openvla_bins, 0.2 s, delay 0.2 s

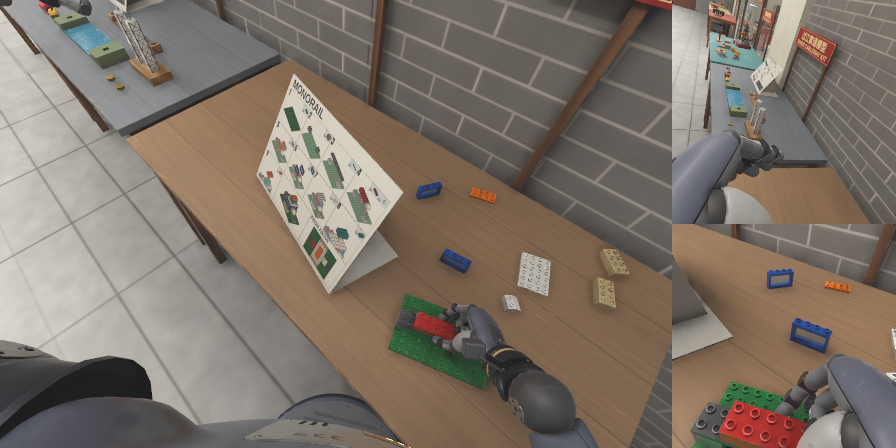R 207 204 625, -46 32 83, 42 -75 52, 19, tips 15 23 124, 17 69 125, 6 45 63, -10 43 56, -22 42 51. L -279 -236 309, 54 -20 82, 72 62 -32, 96, tips 15 12 123, 21 -106 124, 4 -106 125, -13 -107 122, -28 -104 102. Base. Head 13 55. Camera 680, 0 -57 -82

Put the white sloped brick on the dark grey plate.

128 125 124 128 128 128 67 128 129 128 127 127 128 128 128 131 128 128 131 128 127 131 128 128 128 128 128 128 255 128 128 128 128 128 128 128 128 128 128 128 128 128 128 128 128 128 128 128 128
